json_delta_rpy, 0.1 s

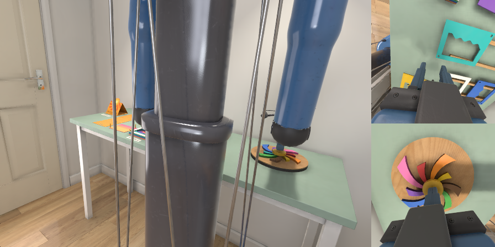R 441 -240 58, 0 0 -100, -99 -12 0, 0. L 389 215 69, 0 0 -100, 99 -11 0, 37. Base. Camera -483 -134 379, 90 34 -28, 37 -93 6

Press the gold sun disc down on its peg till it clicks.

{}
